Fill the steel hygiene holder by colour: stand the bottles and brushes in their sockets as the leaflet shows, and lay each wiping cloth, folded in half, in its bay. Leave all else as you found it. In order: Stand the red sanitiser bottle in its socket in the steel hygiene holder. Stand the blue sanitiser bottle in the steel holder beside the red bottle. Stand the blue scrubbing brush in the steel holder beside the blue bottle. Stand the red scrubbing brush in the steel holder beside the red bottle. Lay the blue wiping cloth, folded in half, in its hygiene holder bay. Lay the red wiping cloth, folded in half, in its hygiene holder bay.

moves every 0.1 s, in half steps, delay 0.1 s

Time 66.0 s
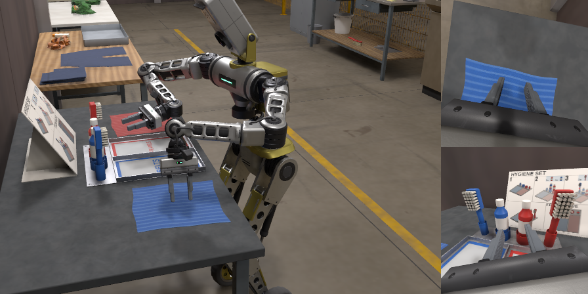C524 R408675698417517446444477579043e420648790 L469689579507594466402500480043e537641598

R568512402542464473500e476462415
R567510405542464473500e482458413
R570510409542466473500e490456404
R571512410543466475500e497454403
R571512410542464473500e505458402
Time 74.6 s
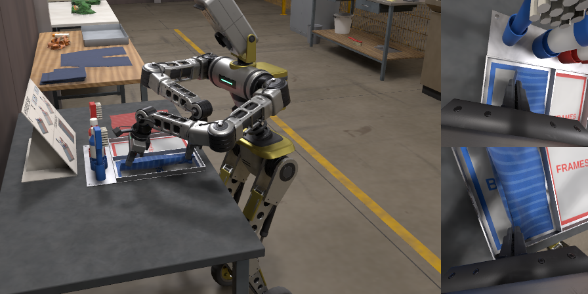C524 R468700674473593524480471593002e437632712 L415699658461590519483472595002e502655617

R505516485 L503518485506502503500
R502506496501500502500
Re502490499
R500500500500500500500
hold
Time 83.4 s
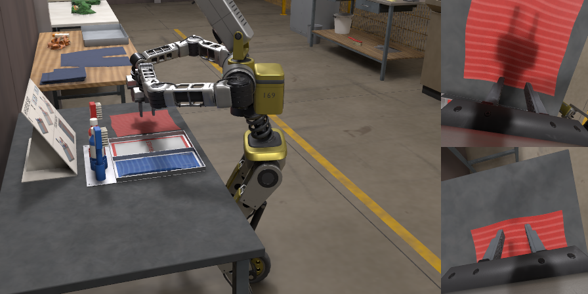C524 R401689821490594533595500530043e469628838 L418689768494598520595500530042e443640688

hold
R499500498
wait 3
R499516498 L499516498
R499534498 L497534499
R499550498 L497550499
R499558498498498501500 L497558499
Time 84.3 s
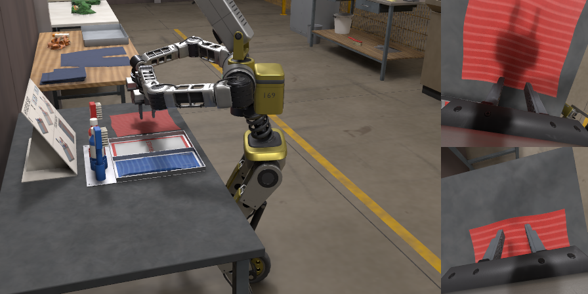C524 R401692821490594533595500530043e468630837 L418693767494598520595500530042e443642688

R500554500 L499556498
R499544503500500500500 L500544500
R500532500 L500530500
R499522498500500500493 L500522500498498501493
R499512498 L500512500
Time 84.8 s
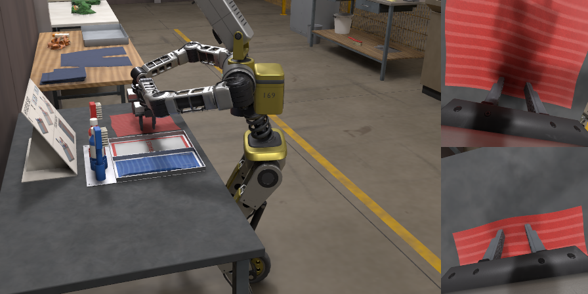C524 R400705821490594532595500531043e467635836 L417706767494598520595500530042e445649688

R500510500500500500490 L500510500500500500491
R500510500499500498490
R500508500499500498493 L496508498499500498493
L496510498
R501510502500500500490 L496510498498500501492
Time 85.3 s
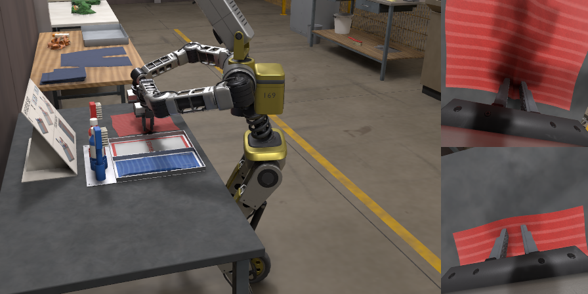C524 R400706821490594533595500530023e467636836 L418706768494598520595500530021e445650689

hold
R501508502499500498495 L499508498499500498494
L499510498
R501510502500500500495
R501506502e497494499 L499506498
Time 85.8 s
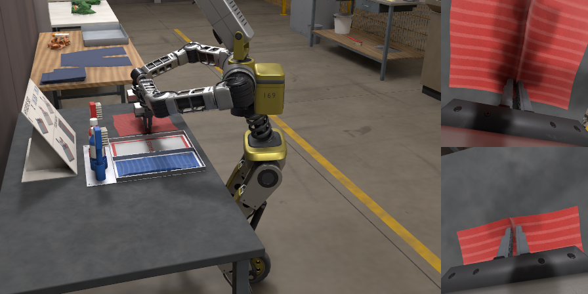C524 R400706821489594533595500531002e467636836 L417706768493598520595500530008e445650689

R501502502499500498500 L499504498e498496501
L501502497e498490497
L502502499500500500495e499496498
hold
hold
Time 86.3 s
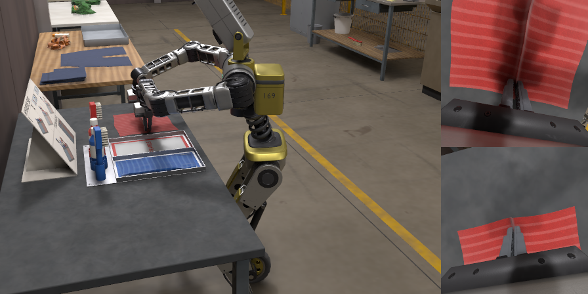C524 R400706821490594532595500531002e467634836 L417706767493598520595500530002e445649688

hold
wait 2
R500484500 L499484498
R500462500 L499462498
R499432494 L502436499499498498500
R497412488500496500500 L504416495497494499500
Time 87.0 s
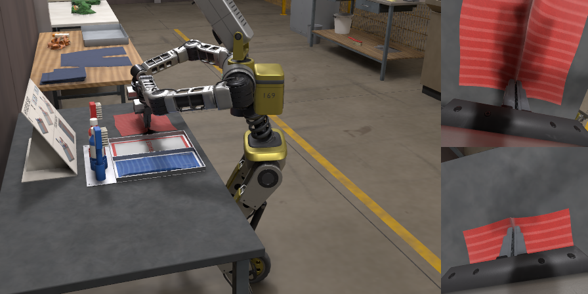C524 R401700821490594532595500531002e467633837 L417700767494598520595500530002e444647688

R497406474500490500500 L513406486498490501500
R495410459500486500500 L522410474500484500500
R492422438502478499500 L531422459499476498500e489458458
R491436422502470499500e477466472 L540436449499472498500
R492450410500466500500e475470468 L543452443499468498500
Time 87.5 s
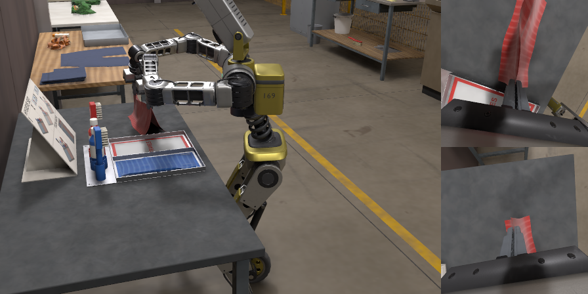C524 R399677809485594531590500544002e466625835 L423677760491598518589500545002e442636682

R490464404500464500500e473476465 L545464442499464498500
R492478398500464500500 L546476441499462498500
R492484396500464500500 L545486442500462500500
R494490395500462500500 L544492444500462500500
R496494394500462500500 L542494445499462498500
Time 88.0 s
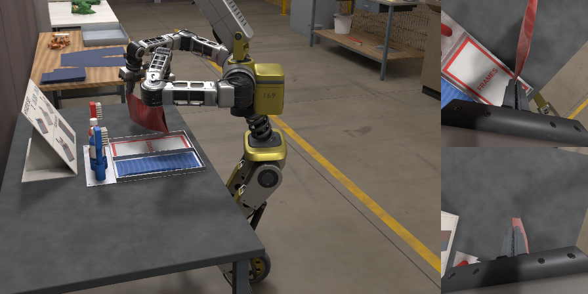C524 R397668781475594524569500572002e458619824 L436669744485598514569500572002e441631667

R499496394498464501500e471490445 L539496447499464498500
R500496393498464501500 L535498449499464498500
R503496394500464500500 L535498452499464498500e506478466
R503500394499466498500 L531500454500464500500e507468461
R506500395500466500500 L529500455500464500500e508476465
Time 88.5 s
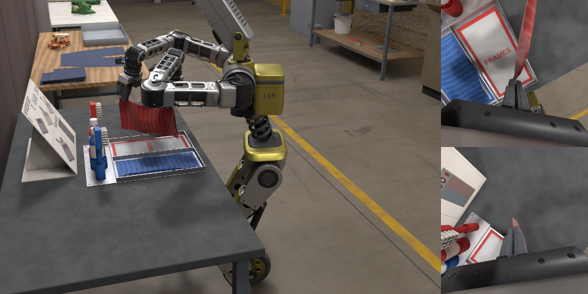C524 R397667752469594514540499592002e450617809 L446668730481598508540500592002e442629657

R508500394500464500500 L529500455499466498500e507486468
R510500394498464501500 L526500457499466498500e509480472
R512500393498466501500 L524500458500466500500e512468470
R513500395500466500500 L522500457500466500500e512478470
R515500394500466500500 L519500457499466498500e511488471
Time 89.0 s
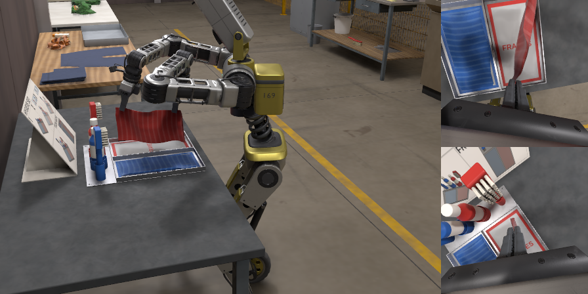C524 R400667719466594502504499600002e445617785 L454668717479598501504500600002e445621647

R518502395498466501500 L517502458499466498500
R519504401498466501500 L514506464500466500500
R514518425497468499500 L509518483497468499500
R504534456495472499500 L502534503495472499500
R493546504492482498500 L493546532492482498500
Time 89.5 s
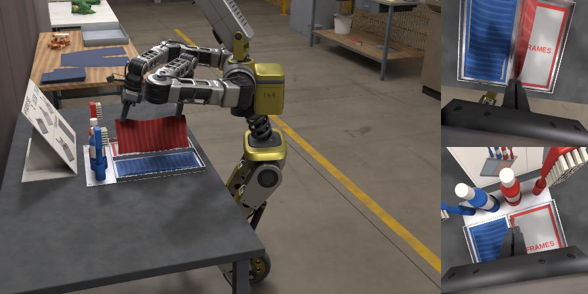C524 R404670697467594491476501597002e445620771 L457671710481598494476501597002e447620643

R486552540490492499500 L485550550492494498500
R484552556487496498500 L485552557489498497500
R484550556487496498500e497530571 L487552556489498497500
R484550556488496495500e503528568 L486550555489498497500
R485550553488496495500 L486548552489498497500
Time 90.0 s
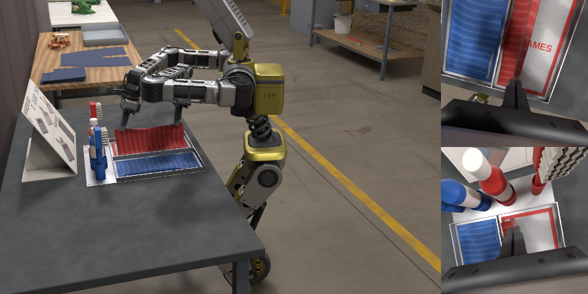C524 R400684708470593479469511594002e443629785 L453685723484597483470512595002e441626662

R484548548486494496500 L487546549486498496500
R487546545486494496500 L489546545486498496500
R489544541485494495500 L491544540486496496500
R491542536484494496500 L491542536486496496500
R489536529485496497500 L492536530486498496500
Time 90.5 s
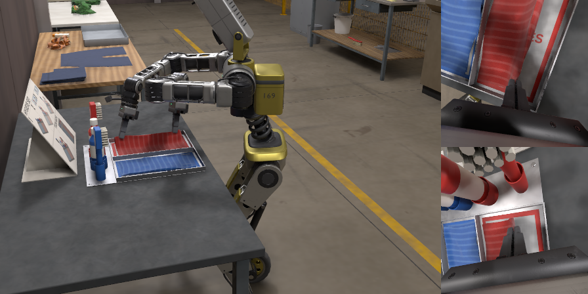C524 R397697721476591465465525590002e446639801 L450698736489594469467526591002e441634681

R491530524489496497518 L493528525489498497518
R495516515495498499500 L496516514495498499500
R500504504497500499500 L499506503497500499500
L500500500
R498498501 L499498503
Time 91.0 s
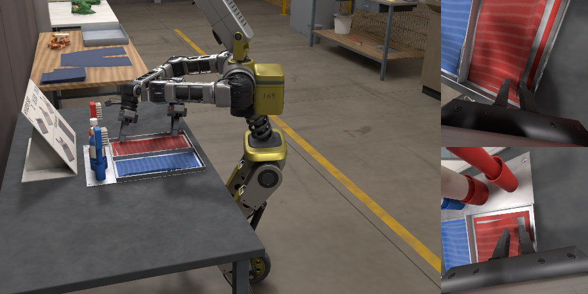C524 R395702725478588458463532587020e448645807 L449703740491592462467534588020e444638691

R495490512 L497488511
R494476522 L494476522
R493462527505502501500 L494462529507502500500
R493452527515504503500e495454503 L494452529516502500500e495470491
R494440522529510506500 L495442519532504500500
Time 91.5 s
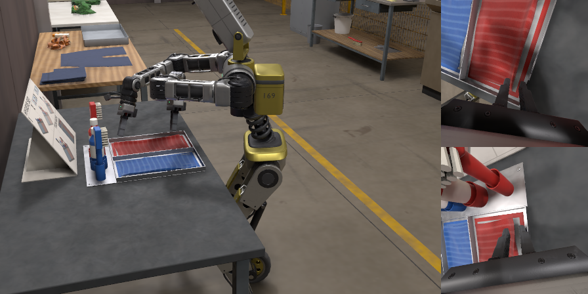C524 R394694731476590463464527589020e449640809 L447695746491594467468528590020e444634693

R496432521540514509500 L497434506546506499500
R501428525537512508500 L498428473541506499500
R506426534527510503540 L500430440528504500540
R512430541516506495540 L501436414513502499540
R515436542507502492540 L503442399503502498540
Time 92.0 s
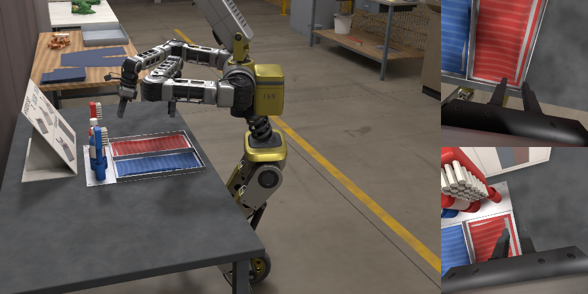C524 R395675739471595492473500596053e448624806 L447676735490600498472499596060e441627665

R514442540502500492540 L503450399497500499540
R512448537502500492540e513470522 L502456408497500499539e523476412
R509460527501500495519 L501466430e522476434
R506476518502500496500 L500478452e519478457
R503490510 L500490477e510486478
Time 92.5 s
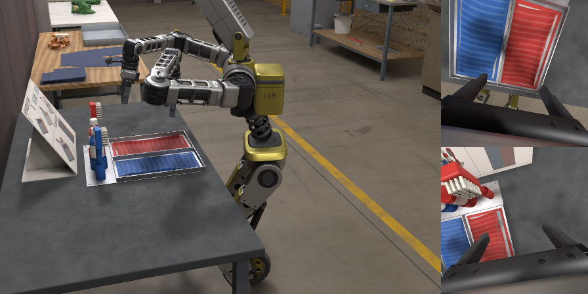C524 R398663747476597493473500596110e450618810 L448665715490600498473499596110e446622646

hold
hold
R500500500
L499500498
hold
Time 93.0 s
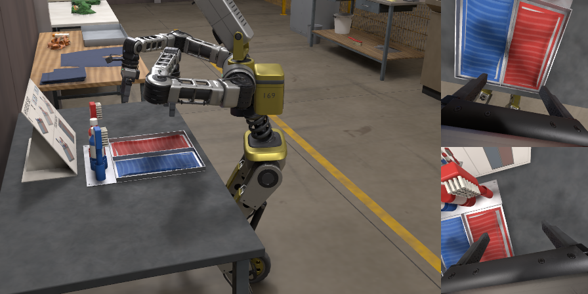C524 R398662748476597494473500596110e451617811 L448665713491600498473500596110e447620643

hold
hold
hold
hold
hold
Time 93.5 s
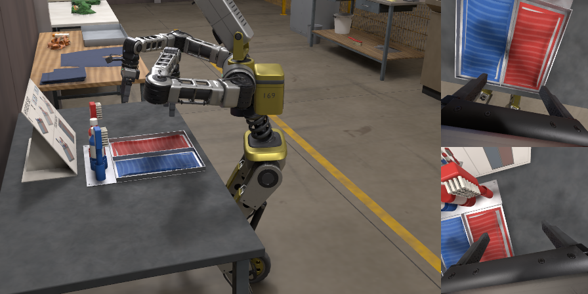C524 R398662748476597494473500596110e451617811 L448665713491600497472500596110e447621643

done
